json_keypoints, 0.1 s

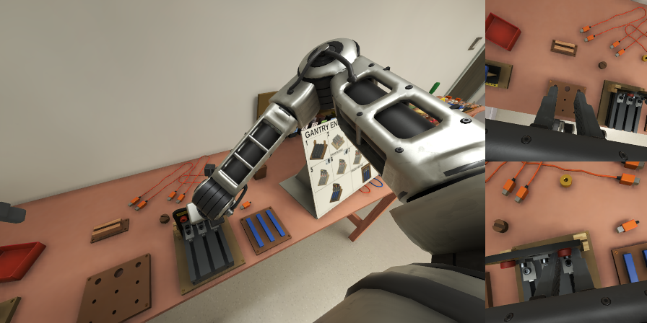R 402 -61 112, 48 0 -88, 1 -100 0, 17. L 384 250 312, 38 0 -92, 0 -100 0, 25. Base. Camera 113 -35 535, 70 -31 -64, -41 -91 0
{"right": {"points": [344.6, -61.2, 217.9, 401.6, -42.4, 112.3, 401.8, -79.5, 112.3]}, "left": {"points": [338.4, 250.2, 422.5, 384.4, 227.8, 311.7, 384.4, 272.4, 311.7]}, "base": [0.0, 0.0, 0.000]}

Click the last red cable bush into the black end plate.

{"right": {"points": [355.4, -60.7, 215.5, 416.3, -50.2, 112.1, 416.3, -70.7, 112.1]}, "left": {"points": [342.2, 250.5, 421.2, 387.7, 228.1, 310.2, 387.8, 272.6, 310.1]}, "base": [0.1, 0.0, 0.000]}
